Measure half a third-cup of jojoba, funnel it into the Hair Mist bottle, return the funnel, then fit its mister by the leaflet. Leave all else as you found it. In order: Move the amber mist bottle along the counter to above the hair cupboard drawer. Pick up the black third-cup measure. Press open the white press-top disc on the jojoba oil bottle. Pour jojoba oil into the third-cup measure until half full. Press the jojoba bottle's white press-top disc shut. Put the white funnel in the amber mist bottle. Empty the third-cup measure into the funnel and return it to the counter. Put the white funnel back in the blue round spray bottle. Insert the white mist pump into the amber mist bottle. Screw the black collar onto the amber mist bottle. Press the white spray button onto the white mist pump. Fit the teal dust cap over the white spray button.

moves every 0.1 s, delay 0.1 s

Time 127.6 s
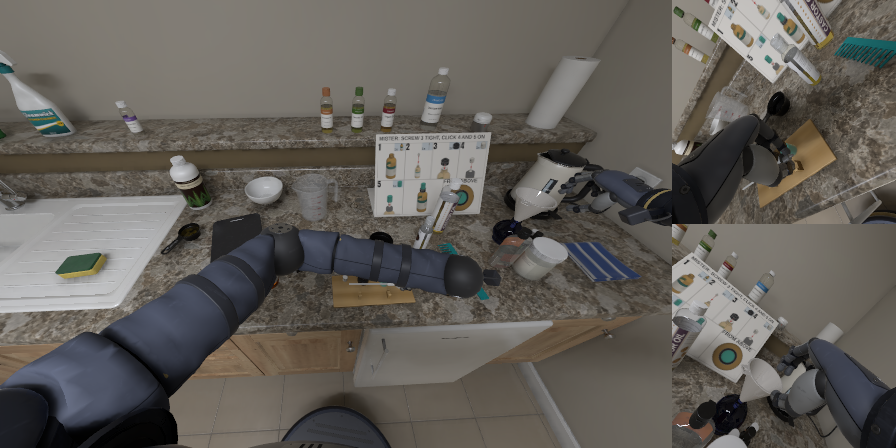C545 R646589359500584554496446584030t515525624i523569625m507570625r490540566l478539560e637559235 L543631325480598499507500400001t515466624i516443626m507456567r490459559l478460554e474581312 E508545

L491474501497504491500e475484514
L485465503496505487500e463475519
R499499500500500499500 L481460503494506485500e455487515
L476459503493507484500e450499509
L473462504494507484500e447501505
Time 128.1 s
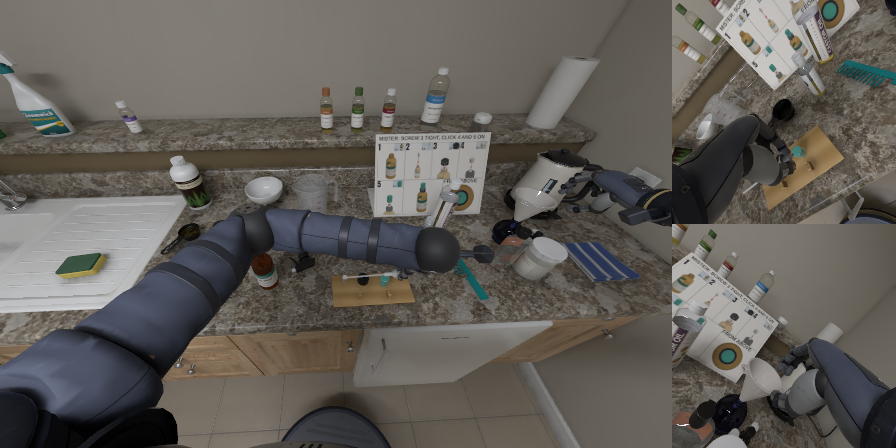C545 R646589359500584554496446584030t515525624i523569625m507570625r490540566l478539560e637559235 L539619325495600495500495400001t516466625i516444626m507456567r490458559l478460553e458574318 E508545

L470464505494507484500e444498502
R498500499500499500500 L468466505494507484500
R487498497498496499500 L466468505494507484500
R475497495496492498500 L464471505494507484500
R465496493494489497500 L461473506494507484500
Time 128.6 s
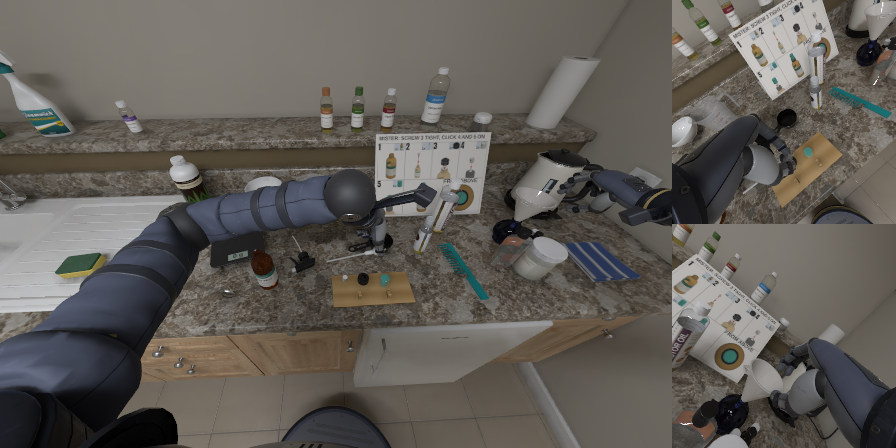C545 R644589359499585553493448585030t515525624i523569625m507570625r490540566l478539560e637559234 L522596327527594481481486403001t516466625i516444626m507456567r490458559l478460553e427574318 E508545

R459495491493486496500 L460476506494507484500
R455495490493485495500 L459478506494506484500
R454496490493485496500 L459479506494506484500
R454496491493484496500 L458481507494507484500
R454496491492484496500 L457483507494507484500
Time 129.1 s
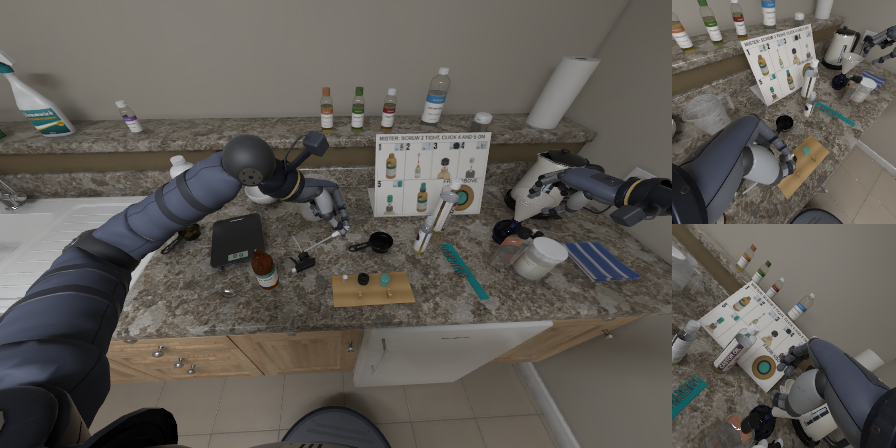C545 R621587353495591541467460585030t515525624i523569625m507570625r490540566l478539560e637558235 L501582330551579467464484408001t516466625i516444626m507456567r490458559l478460553e398578304 E508545

R453496491492485496500e498496515 L457486507494507484500
R454496491493485496500e497496517 L456488507493507483500
R454495490493484496500e496497520 L455490507493507483500
R454496490492484496500e495497522 L455492507494507484500
R453496491492485496500 L455495507494507484500t500493498i501506498
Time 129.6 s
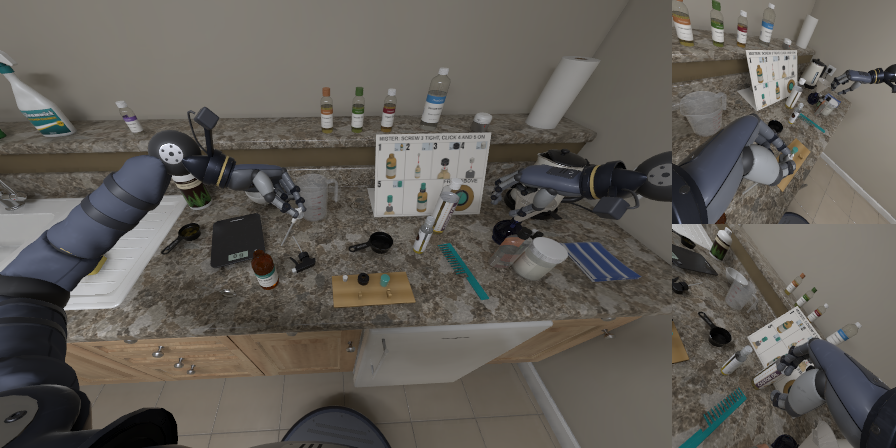C545 R596585347493596526440475576030t515525624i523569625m507570625r490540566l478539560e636557243 L477574333567556451448488415001t516466625i516444626m507456567r490458559l478460553e380580285 E508545

R453496491492485496500 L456499506494508484500
R454496491493485496500 L458504506495508485500
R454496491493485496500 L462509506495507486500
R455496490493485496500e486493532 L470513504495506488500
R458496491493486496500e484492531 L479514502496505490500
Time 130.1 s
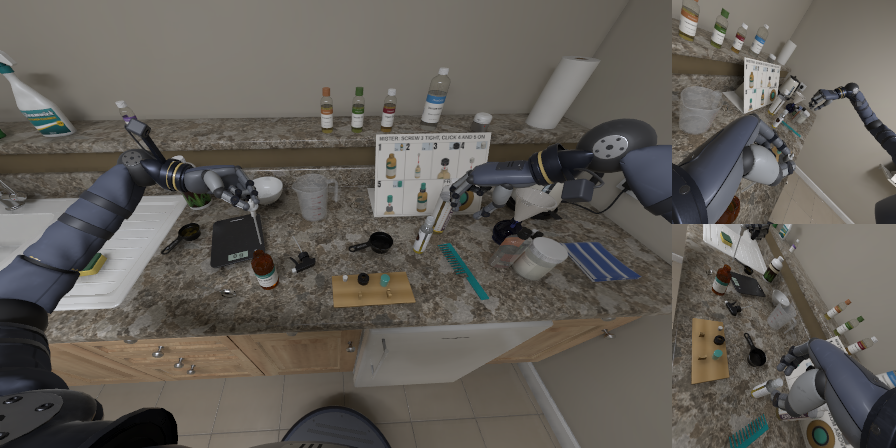C545 R572583342495599511421490560030t515525624i523569625m507570625r490540566l478539560e631555258 L455572336573532439437496423001t515466625i516443626m507456567r490458559l478460553e377585277 E508545

R467497493494489497500e486495525 L490510501
R476499495496492498500e489496518 L498504500499501499500
R487499497498495499500e493498511
R496499498
hold
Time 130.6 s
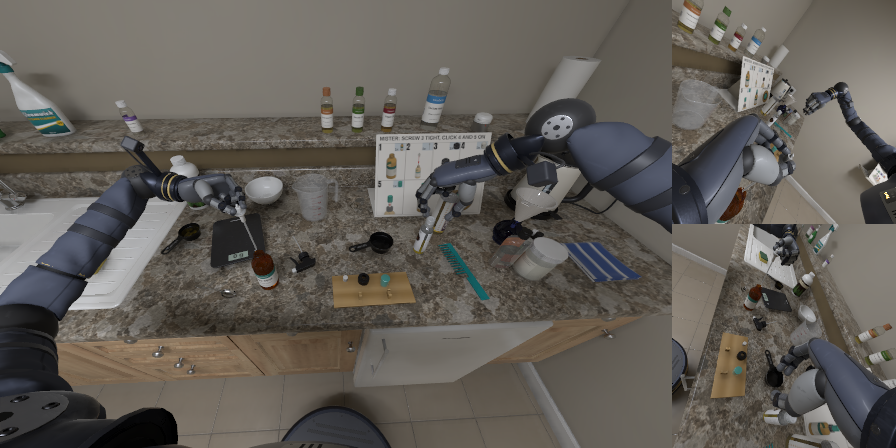C545 R554581338501600500409501541030t515525624i523569625m507570625r490540566l478539560e625552270 L447577337572521434433500426001t515466624i516443626m507456567r490458559l478460553e378588276 E508545

hold
hold
hold
R500500500
L501499500
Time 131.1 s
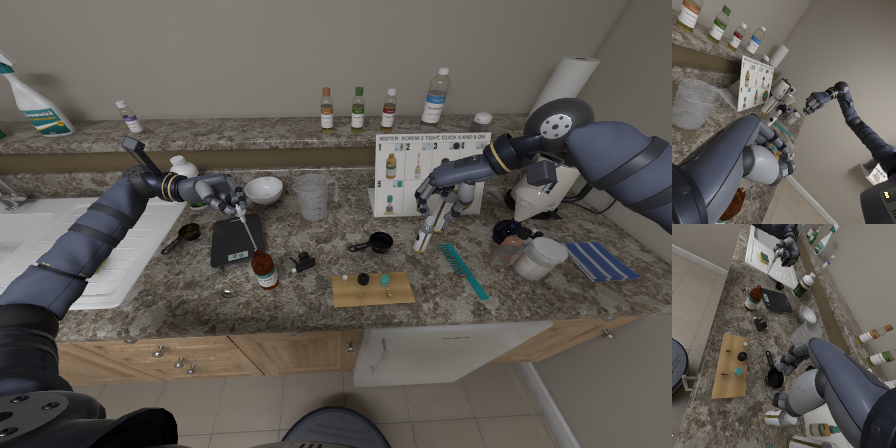C545 R554581338501600500409501541030t515525624i523569625m507570625r490540566l478539560e624552270 L447577337572521434433500426001t515466625i516443626m507456567r490458559l478460553e378588276 E508545

hold
hold
hold
L501506501499500500500
L502513502497500500500
